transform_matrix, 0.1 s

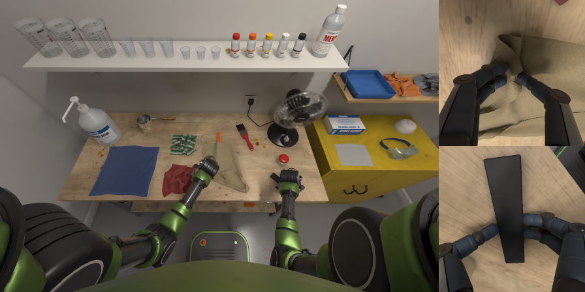R 423 -365 904, 0 0 -100, -71 71 0, 32, tips 0 -27 129, 12 22 131, -12 23 131. L 486 50 918, 0 0 -100, 100 4 0, 15, tips 0 17 145, 12 -15 146, -12 -15 146. Base. Head 0 58. Camera 101 -1 1836, 53 0 -85, 0 -100 0
right matrix: -0.706 -0.709 0.001 0.423 -0.709 0.706 -0.005 -0.365 0.003 -0.004 -1.000 0.904; gripper: 0.032; thumb: 0.000 -0.027 0.129; index: 0.012 0.022 0.131; middle: -0.012 0.023 0.131
left matrix: -0.039 0.999 0.001 0.486 0.999 0.039 -0.001 0.050 -0.001 0.001 -1.000 0.918; gripper: 0.015; thumb: 0.000 0.017 0.145; index: 0.012 -0.015 0.146; middle: -0.012 -0.015 0.146
base: 0.000 0.000 0.000
head: 0.001 1.013

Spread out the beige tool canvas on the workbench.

right gripper: 0.017; thumb: 0.000 -0.023 0.128; index: 0.012 0.020 0.130; middle: -0.012 0.020 0.130
left matrix: -0.039 0.999 -0.001 0.485 0.999 0.039 0.000 0.050 0.000 -0.001 -1.000 0.915; gripper: 0.008; thumb: 0.000 0.013 0.145; index: 0.012 -0.011 0.146; middle: -0.012 -0.011 0.146
